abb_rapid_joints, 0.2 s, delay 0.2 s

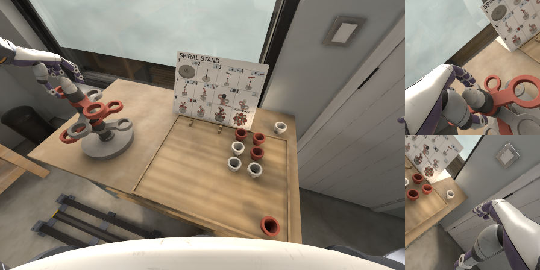R joints -49 68 96 130 96 -99 19, 304 -450 349, 0 0 -100, 100 0 0, 96, tips 15 -12 123, 21 106 124, 4 106 125, -13 107 122, -28 104 102. L joints 69 75 -47 92 91 -74 -6, 558 437 295, 2 -3 -100, -93 37 -3, 69, tips 16 -5 124, 23 -89 126, 6 -89 125, -10 -40 63, -21 -39 56. Torso joints 689. Base. Head 0 52. Camera 125 0 594, 62 0 -79, 0 -100 0
T_ROB_R: MoveAbsJ [-48.7,67.9,96.4,130.5,95.5,-98.9,18.8], vmax, fine, tool0;
T_ROB_R: g_MoveTo 96.0;
T_ROB_R: Set_thumb [14.9,-12.0,123.1];
T_ROB_R: Set_index [21.1,105.6,124.2];
T_ROB_R: Set_middle [3.9,106.3,125.3];
T_ROB_R: Set_ring [-12.6,106.7,121.6];
T_ROB_R: Set_little [-28.1,104.4,102.2];
T_ROB_L: MoveAbsJ [68.7,74.8,-46.7,92.4,90.5,-74.5,-6.4], vmax, fine, tool0;
T_ROB_L: g_MoveTo 68.9;
T_ROB_L: Set_thumb [15.9,-5.1,124.4];
T_ROB_L: Set_index [23.1,-88.6,125.6];
T_ROB_L: Set_middle [6.3,-89.4,125.4];
T_ROB_L: Set_ring [-9.9,-39.8,62.6];
T_ROB_L: Set_little [-21.2,-38.6,56.3];
Set_torso [689.2];
Set_base [0.0,0.0,0.0];
Set_head [0.0,52.0];

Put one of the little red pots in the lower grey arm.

T_ROB_R: MoveAbsJ [-48.7,67.9,96.4,130.4,95.5,-98.9,18.7], vmax, fine, tool0;
T_ROB_L: MoveAbsJ [69.7,74.6,-46.4,93.7,90.1,-75.8,-4.7], vmax, fine, tool0;
T_ROB_L: g_MoveTo 68.2;
T_ROB_L: Set_thumb [15.1,-5.0,124.4];
T_ROB_L: Set_index [24.1,-88.3,125.6];
T_ROB_L: Set_middle [6.2,-89.0,125.5];
T_ROB_L: Set_ring [-9.5,-40.3,66.1];
T_ROB_L: Set_little [-20.9,-38.9,58.6];
Set_base [0.1,0.1,0.0];
